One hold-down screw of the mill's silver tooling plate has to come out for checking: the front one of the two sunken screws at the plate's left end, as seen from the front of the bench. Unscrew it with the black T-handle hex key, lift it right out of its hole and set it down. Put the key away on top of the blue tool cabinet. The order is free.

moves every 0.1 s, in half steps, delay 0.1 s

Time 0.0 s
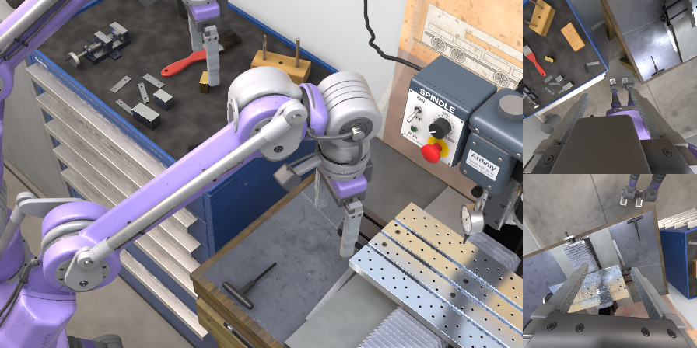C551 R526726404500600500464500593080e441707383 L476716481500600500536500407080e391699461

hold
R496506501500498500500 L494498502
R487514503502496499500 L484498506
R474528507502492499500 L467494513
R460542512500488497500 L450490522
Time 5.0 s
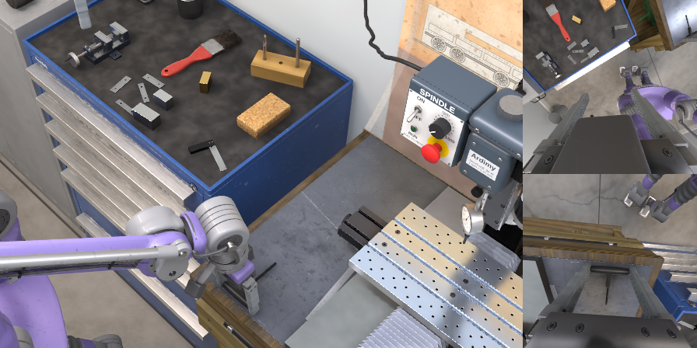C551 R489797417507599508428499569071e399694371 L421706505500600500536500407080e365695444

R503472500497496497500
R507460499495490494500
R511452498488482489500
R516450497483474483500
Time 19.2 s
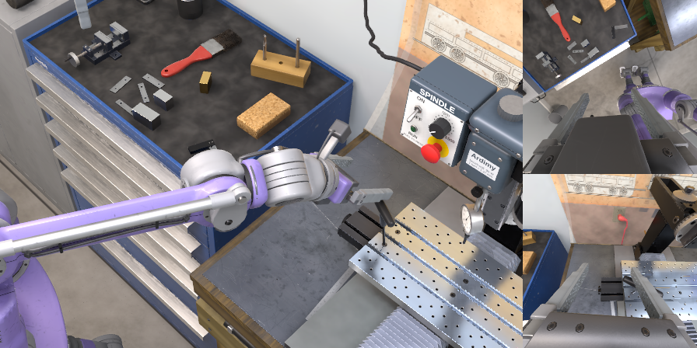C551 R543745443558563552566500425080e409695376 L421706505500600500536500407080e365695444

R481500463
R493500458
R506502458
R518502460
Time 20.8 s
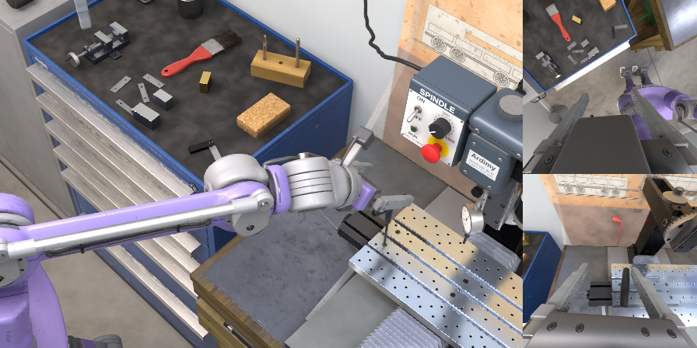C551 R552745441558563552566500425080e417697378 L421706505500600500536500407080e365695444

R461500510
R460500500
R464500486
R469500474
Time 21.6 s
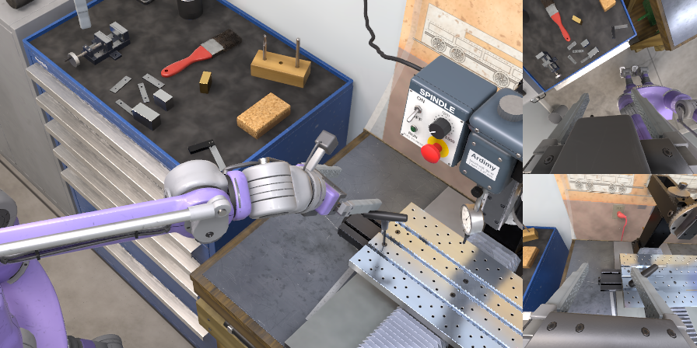C551 R539744437558563552566500425080e404695375 L421706505500600500536500407080e365695444

R523502466
R533500474
R539500487
R540500500
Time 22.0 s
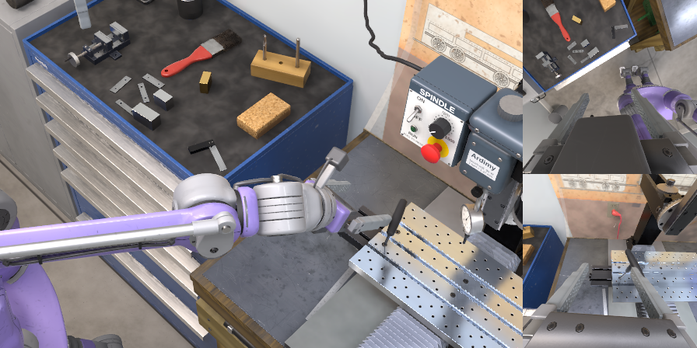C551 R544744430558563552567500425080e406695376 L421706505500600500536500407080e365695444

R537500512
R534500523
R525500534
R514500541
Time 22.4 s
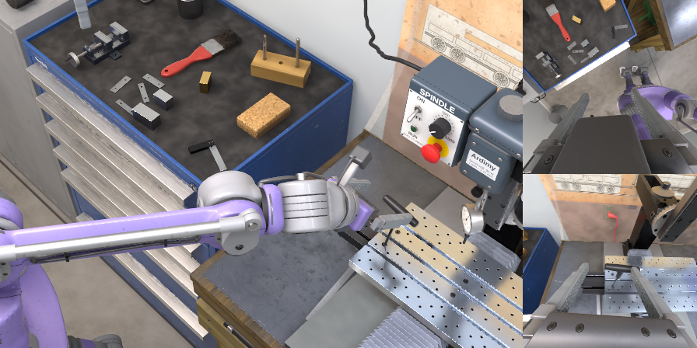C551 R552744432558563552566500425080e414696377 L421706505500600500536500407080e365695444

R502500541
R490500540
R479500534
R470500526
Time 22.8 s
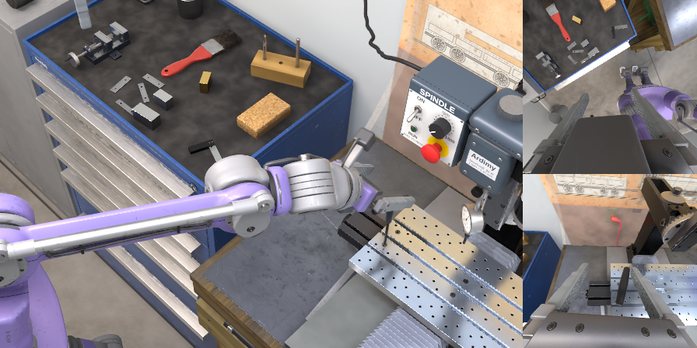C551 R553744441558563552566500425080e417697378 L421706505500600500536500407080e365695444

R464500516
R460500503
R462500491
R466500479
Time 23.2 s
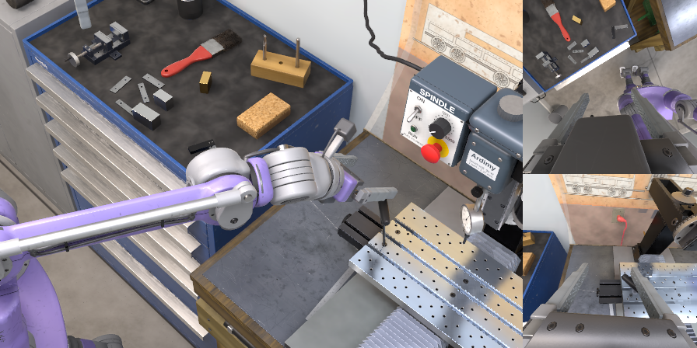C551 R545744444558563552566500425080e411696377 L421706505500600500536500407080e365695444

R474500470
R481500463
R491500465
R500502473
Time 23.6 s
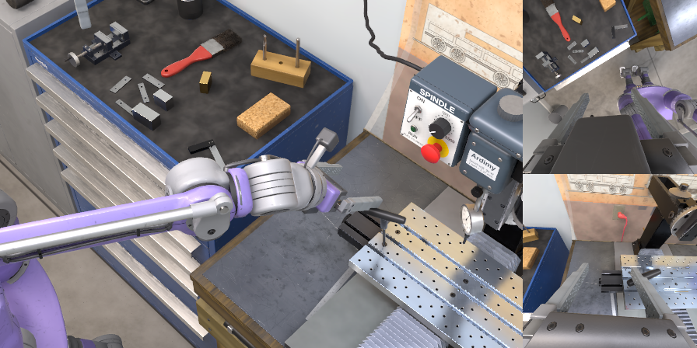C551 R539744438558563552566500425080e404695375 L421706505500600500536500407080e365695444

R504502486506502498500
R500502497513506494500
R498502504521508487500
R498504507531512481500
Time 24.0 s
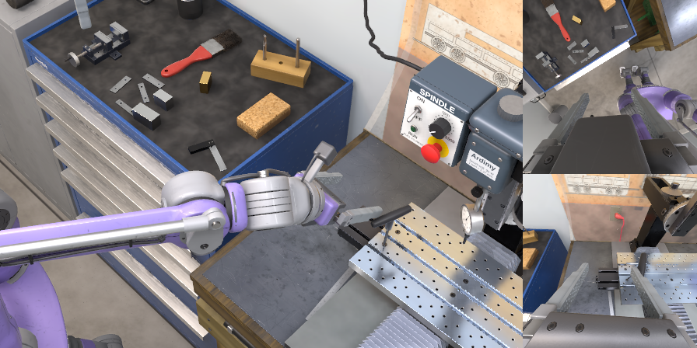C551 R539744435561559554565502424080e402695374 L421706505500600500536500407080e365695444

R498504507538516474500
R499502508543518470460
R502502506540526473460
R505504503532534482460
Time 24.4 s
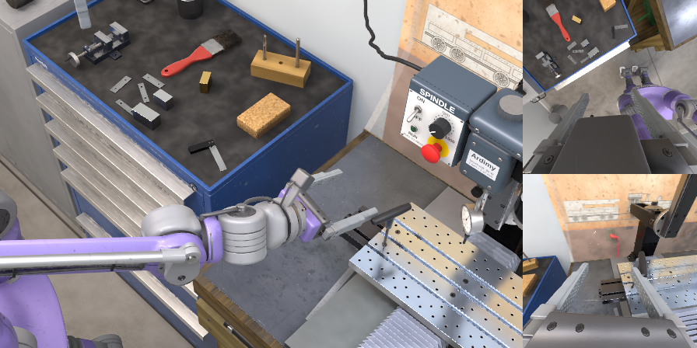C551 R539745436575531559558512419080e397694373 L421706505500600500536500407080e365695444

R508510501525542492465
R513516499516550500500
R519516497504554505500
R520516493494556508500
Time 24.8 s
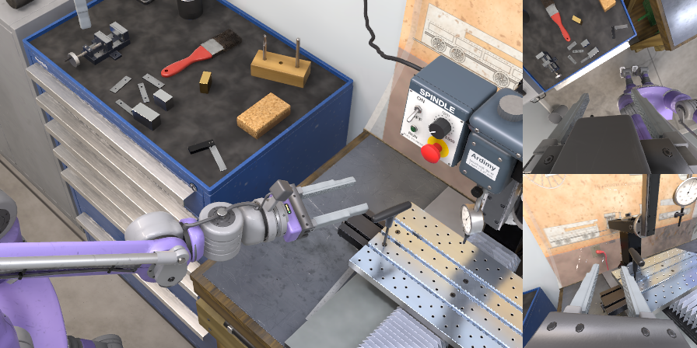C551 R541747437592514536532525409040e400695372 L421706505500600500536500407080e365695444

R520514490488558511500
R521512487487560509500
R521510487486560505500
R519508486487560503500
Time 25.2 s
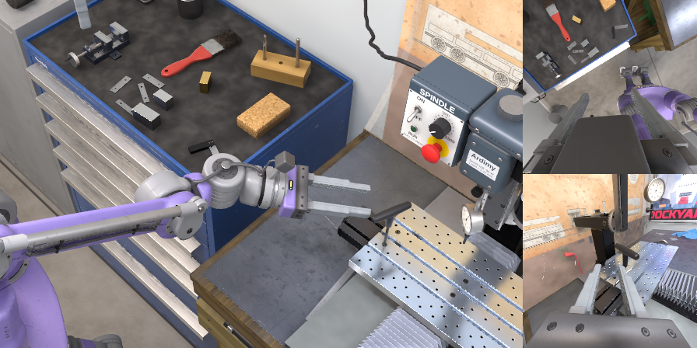C551 R545750435598521494490519402032e412696378 L421706505500600500536500407080e365695444

R518504481487558503500
R517502480487558503500
R516502478486558502500
R517500477486556502500
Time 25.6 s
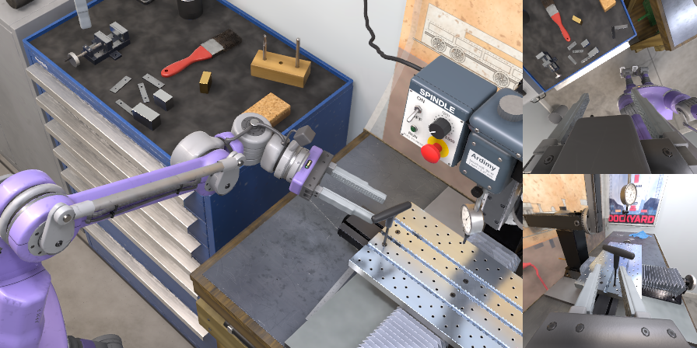C551 R549751432585521451449509415032e427703394 L421706505500600500536500407080e365695444

R516500478489550502500
R513500478492544499500
R508500482494534500500
R505500488496522501500
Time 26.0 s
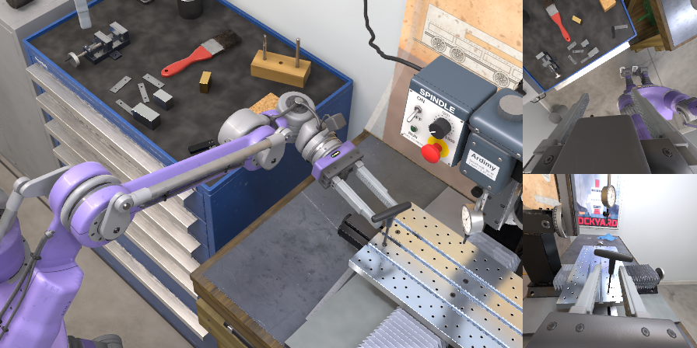C551 R553752427560516422420501439032e441716407 L421706505500600500536500407080e365695444

R502500493497512500500
hold
hold
R500500500500500500468
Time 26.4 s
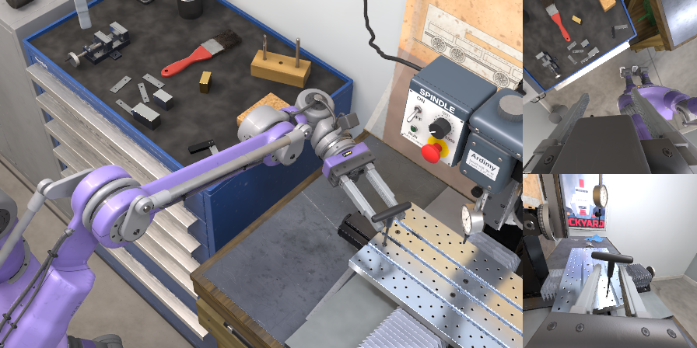C551 R553752425551515415414500449032e446721410 L421706505500600500536500407080e365695444

hold
hold
hold
hold
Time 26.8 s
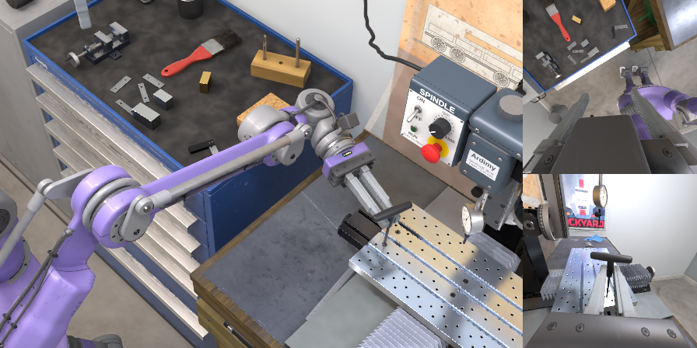C551 R553752425551515415414500449011e446721410 L421706505500600500536500407080e365695444

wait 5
R500500500498498501500
R501500502498494501500
R503498500500490500500
R502498499500484500500
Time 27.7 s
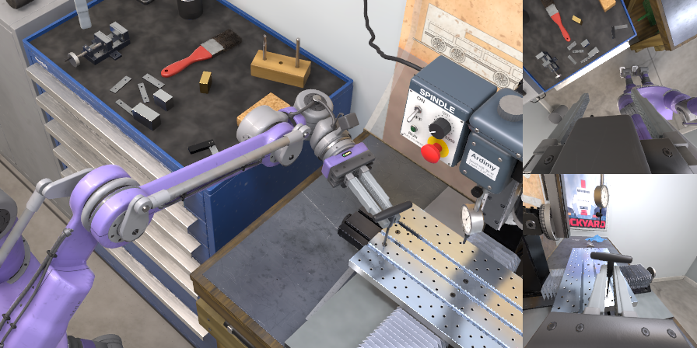C551 R553752426552514416415499447010e445720410 L421706505500600500536500407080e365695444

R501498502500476500500
R501498502500468500500
R501498502500464500500
R500498503500464500500
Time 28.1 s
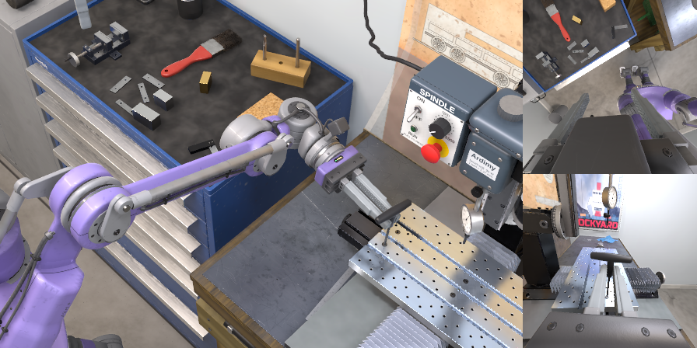C551 R554752426566515427426500433010e439713404 L421706505500600500536500407080e365695444

R500498503500464500500
R501498502500462500500
R501498502499462498500
R500498503499464498500
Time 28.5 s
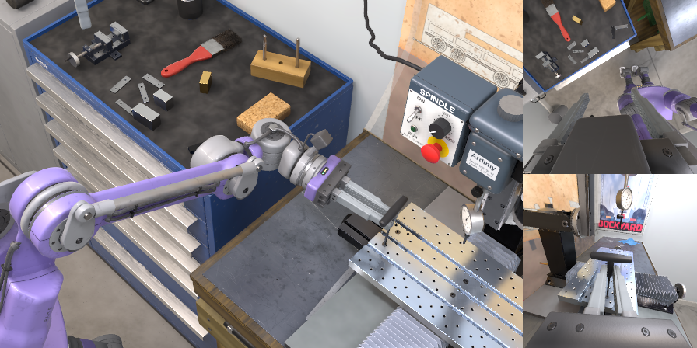C551 R554752426584515449448500415010e430704394 L421706505500600500536500407080e365695444

R500498503498464501500
R500500503498462501500
R500500503500462500500
R500500503500464500500
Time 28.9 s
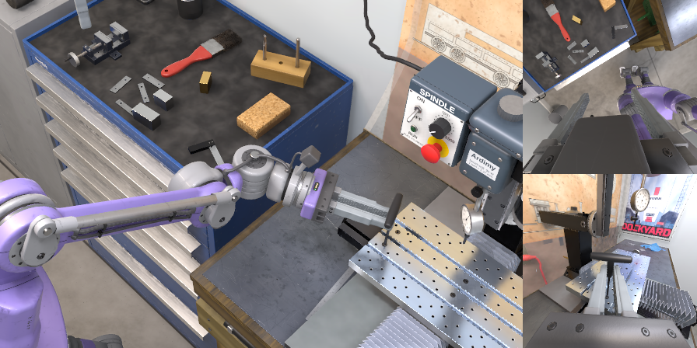C551 R554751427596514475474500403010e421699385 L421706505500600500536500407080e365695444

R500500503498464501500
R498500501498462501500
R498500501500462500500
R498500501500462500500
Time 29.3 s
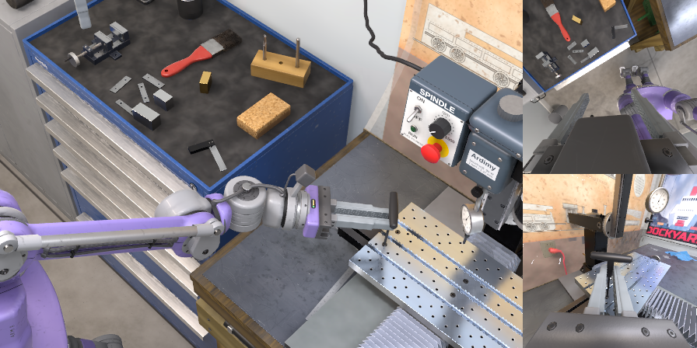C551 R554751427599515502502499400010e414696379 L421706505500600500536500407080e365695444

R500500503500464500500
R501498502501468502500
R500498500500472500500
R500498500500478500500
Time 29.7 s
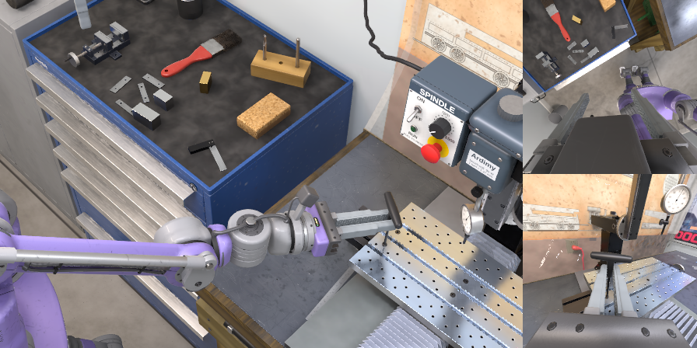C551 R554751427595515529529500404010e410696377 L421706505500600500536500407080e365695444

R498500501500486500500
R500498500
R500492500
R500486500
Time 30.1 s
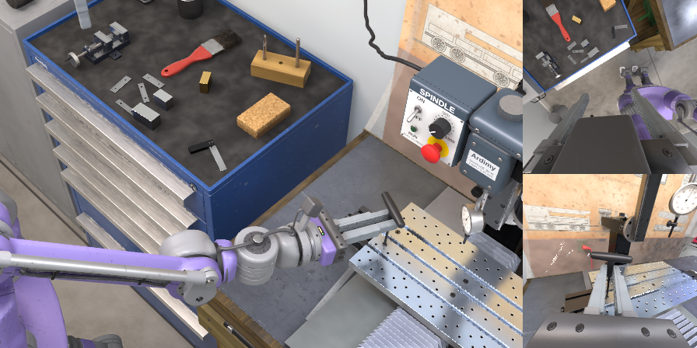C551 R554751428591514539540500408010e410696376 L421706505500600500536500407080e365695444

R500484500
R500482500
R501482502
hold
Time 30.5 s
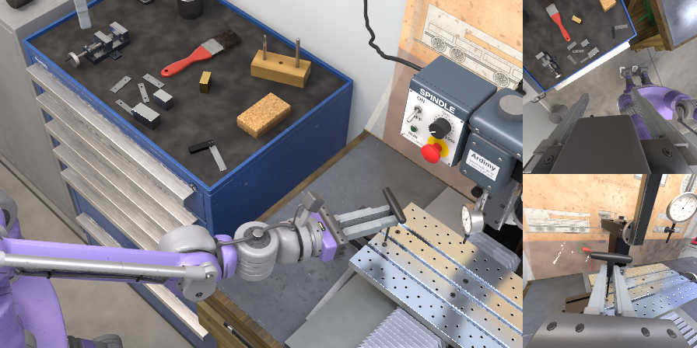C551 R554748428591515539540500408010e408695376 L421706505500600500536500407080e365695444

R500496500
hold
R500500500
R498500501
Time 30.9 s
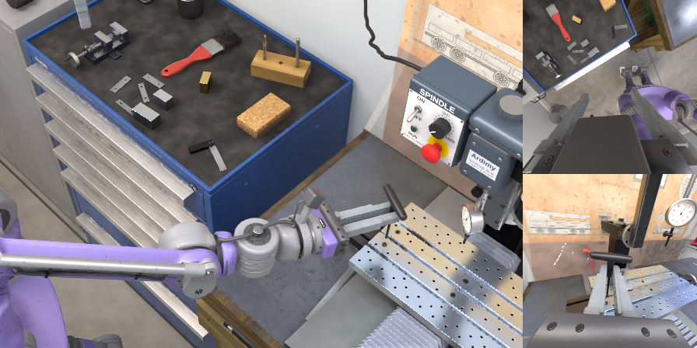C551 R554746428591514539539500408010e408695376 L421706505500600500536500407080e365695444

R489498509
R477494523
R459490541
R441490557500502500500
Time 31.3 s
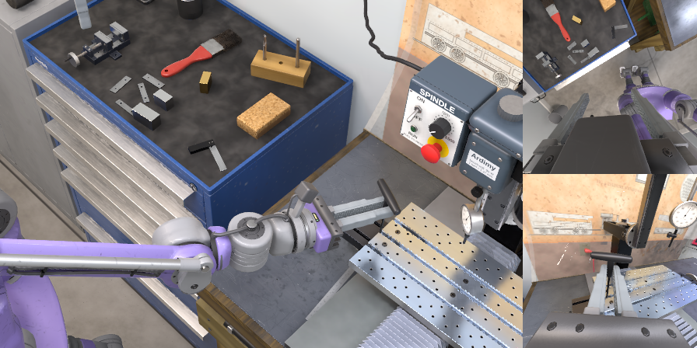C551 R551745431591514539539500408010e406695375 L421706505500600500536500407080e365695444

R429494568505504503500
R426496573514504507500
R432502571523504511500
R441508563533506516500
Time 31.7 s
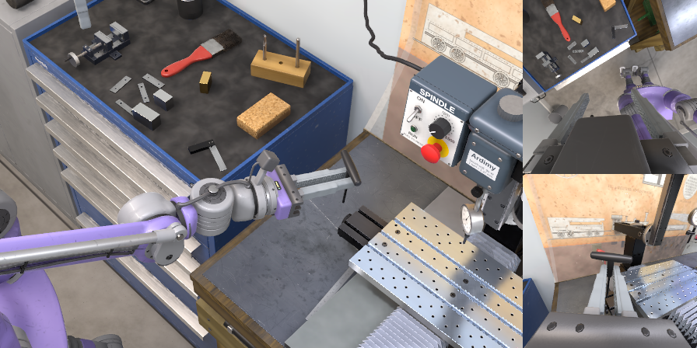C551 R535744446592515537536508407010e400695370 L421706505500600500536500407080e365695444

R448512556541508522500
R453512552544508528500
R454514551543510534500
R454518551542512538500
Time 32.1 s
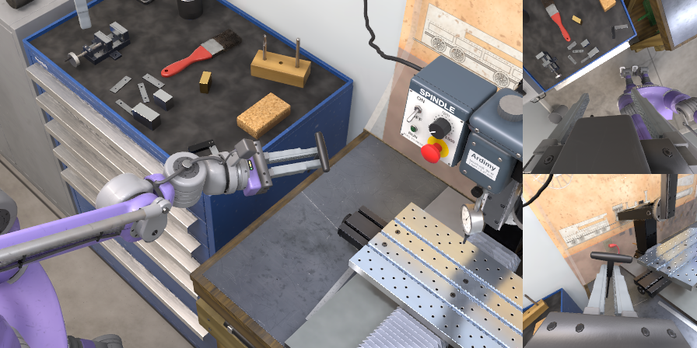C551 R524747458591521537526542413010e400695368 L421706505500600500536500407080e365695444

R456520552540512537500
R456520552540514537500
R456522552539516538500
R456526552536518538500
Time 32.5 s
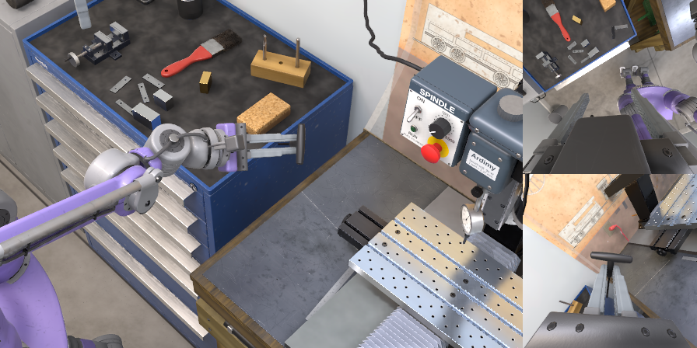C551 R514751469587535536501570429010e402695368 L421706505500600500536500407080e365695444

R455530555534520539500
R457530557533522540500
R455532558530524540500
R455534558527526540500
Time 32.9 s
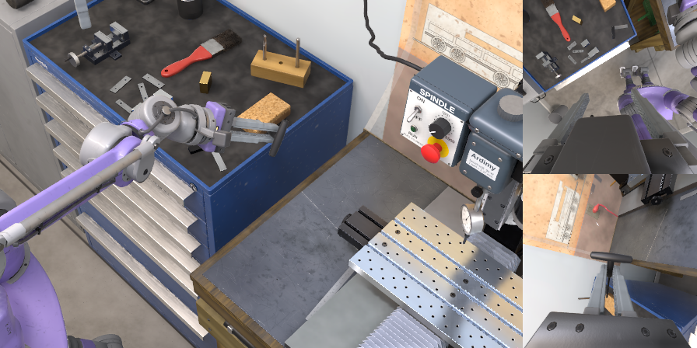C551 R504758481579551533468581452010e407695373 L421706505500600500536500407080e365695444

R457534560526528541500
R457536560523530541500
R455536561522530540500
R455536561520532541500
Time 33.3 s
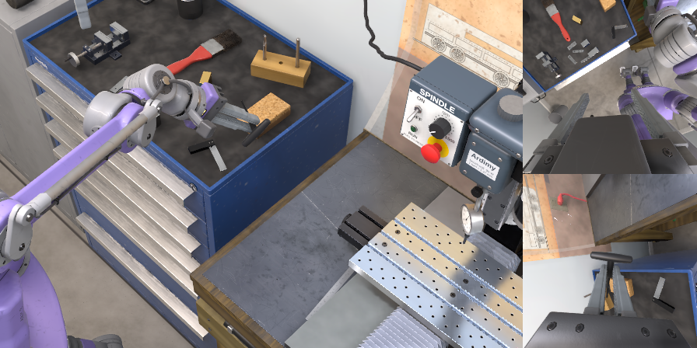C551 R494765494568568528436573478010e412697383 L421706505500600500536500407080e365695444

R455536561516534542500
R458536561513536542500
R456536562510538539500
R456534562507538539500
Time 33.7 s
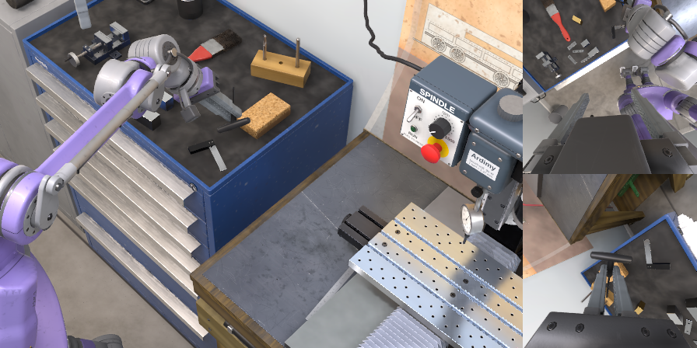C551 R484773508551584520414551506010e417701397 L421706505500600500536500407080e365695444

R455534564506540540500
R456534565503540540500
R458534564500540537500
R461534561498538534500
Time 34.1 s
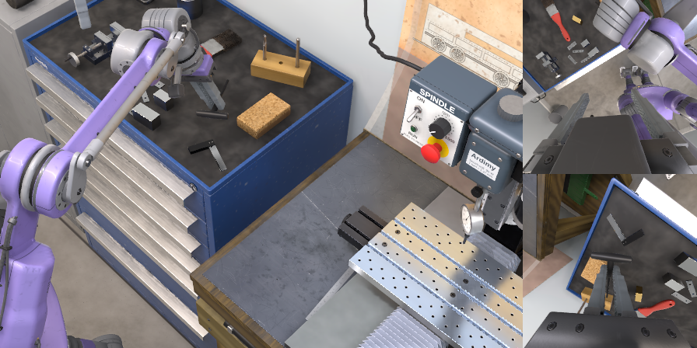C551 R475781522529595511409524535010e421710415 L421706505500600500536500407080e365695444

R464540553498532528500
R470546545499524523500
R479552534499514514500
R486558523501506507500
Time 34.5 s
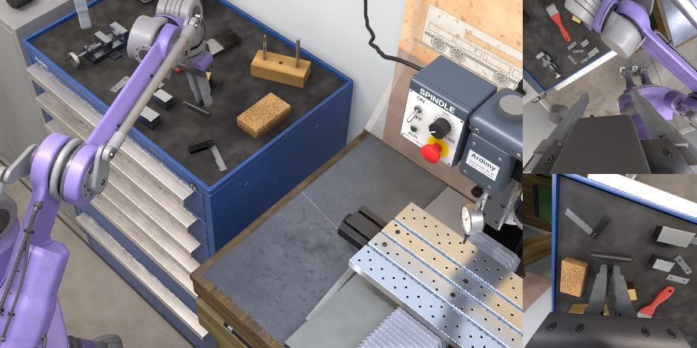C551 R467790533511599504416507554010e425725431 L421706505500600500536500407080e365695444

R492556515
R494546511
R495534507
R497522505
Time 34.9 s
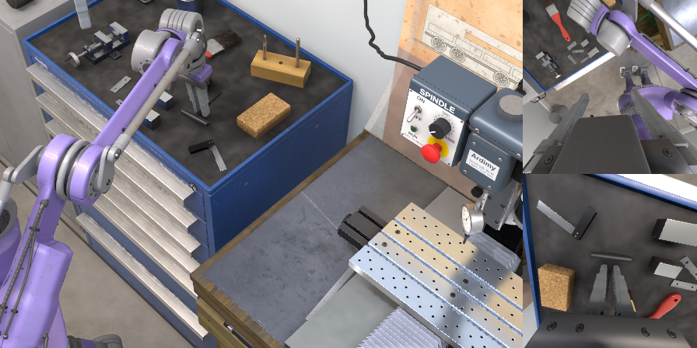C551 R465802536510599505417505555010e426730435 L421706505500600500536500407080e365695444

R500510503
hold
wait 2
R500502500
R500506500
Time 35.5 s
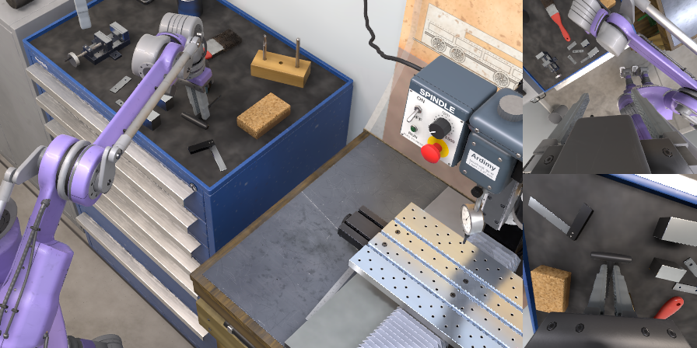C551 R465804537510599505417505555010e426731436 L421706505500600500536500407080e365695444

R500508500
R500508500
R500500500
hold
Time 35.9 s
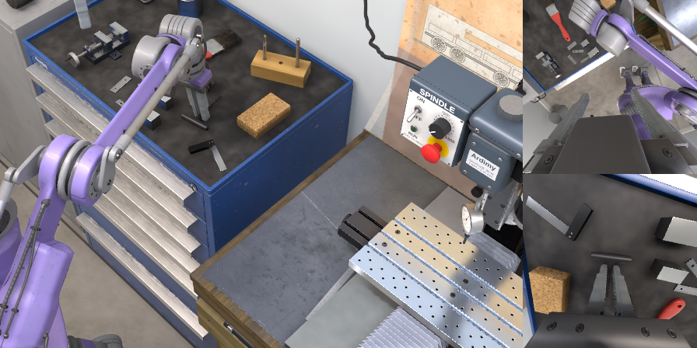C551 R465805537510599504417506555010e426731436 L421706505500600500536500407080e365695444

hold
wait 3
R500500500500500500514
hold
hold
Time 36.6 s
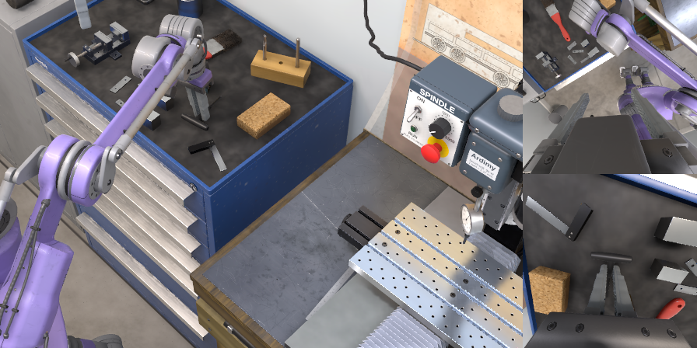C551 R465805537510599505417505555010e426731436 L421706505500600500536500407080e365695444

hold
hold
hold
R500498500
R499490498
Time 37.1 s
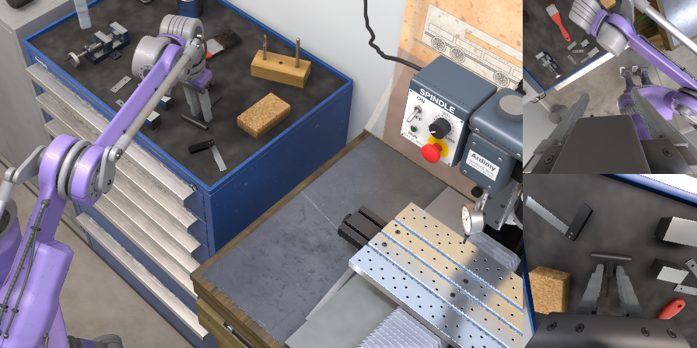C551 R465805537510599505417505555024e426731436 L421706505500600500536500407080e365695444

R499476498
R499458496499498498500
R502444487497494497500
R513434472498488491500
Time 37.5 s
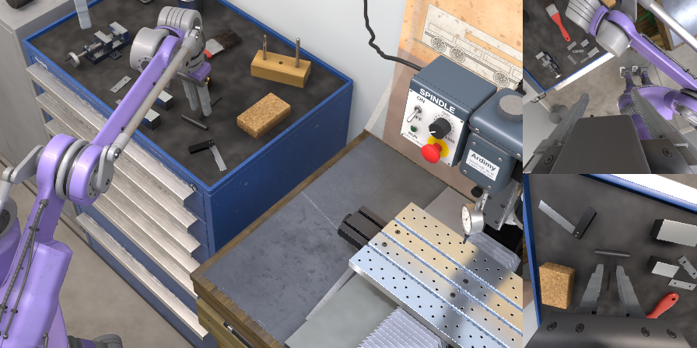C551 R465798536510599504416506554024e425730435 L421706505500600500536500407080e365695444

R525432456498480486500
R539440439496468480500
R552450425492462475500
R559460416489458472500
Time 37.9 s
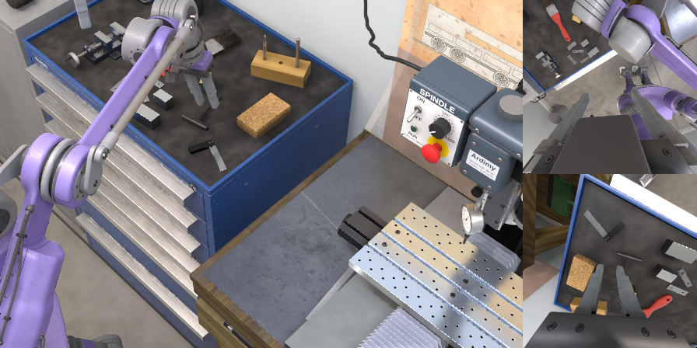C551 R472784525521598504409518537024e424720426 L421706505500600500536500407080e365695444

R561466412486458469500
R558468412484458469500
R558470412481460472500
R559472413478462472500
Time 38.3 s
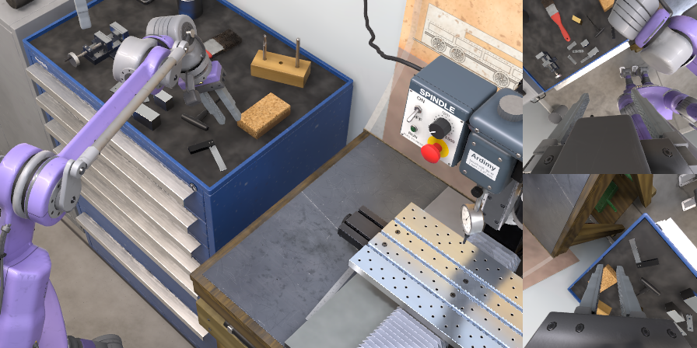C551 R485776506541591505409541504024e421707409 L421706505500600500536500407080e365695444

R561474415475462471500
R562474416472464471500
R562474416469466471500
R563476418465466472500
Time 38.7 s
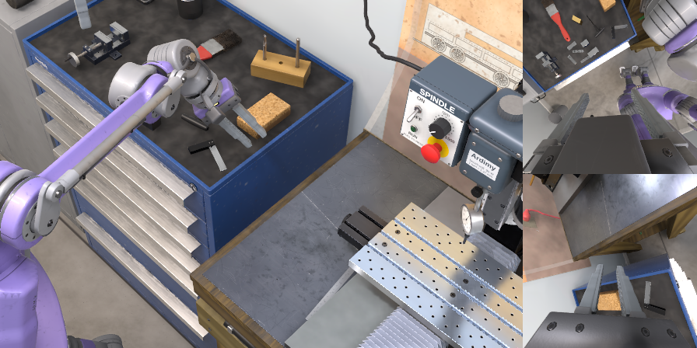C551 R498771487559581502423556470024e418700395 L421706505500600500536500407080e365695444

R565476419463468474500
R564478422462472475500
R566478423460474476500
R566480426459476478500
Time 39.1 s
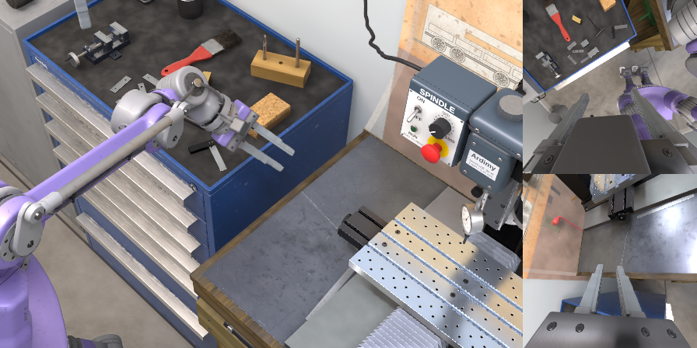C551 R513766470573568497445556438024e415698386 L421706505500600500536500407080e365695444

R566482426457476479500
R566484426455478479500
R565484429453482480500
R565488432451484484500
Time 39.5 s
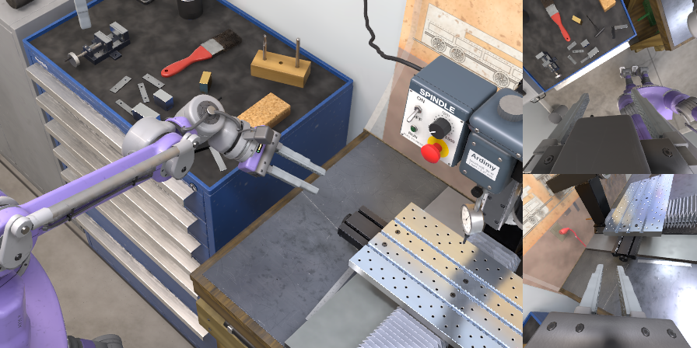C551 R527762453584553491466539414024e414697382 L421706505500600500536500407080e365695444

R565492435453486486500
R564496436460492488500
R561502439467496489500
R557510444475502493500
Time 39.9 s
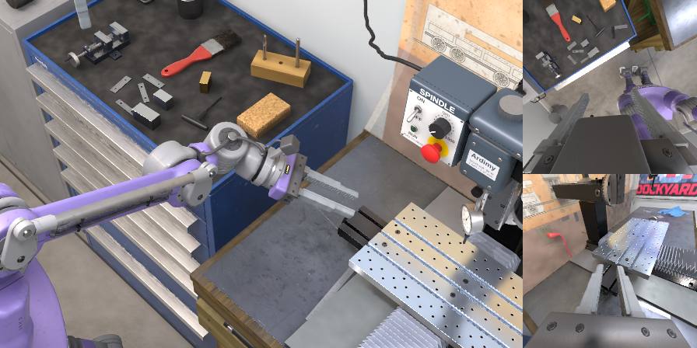C551 R541760439590540483476511403024e416697383 L421706505500600500536500407080e365695444

R553516448483506496500
R542516457490506498500
R530516468494506500500
R518512481497504500500
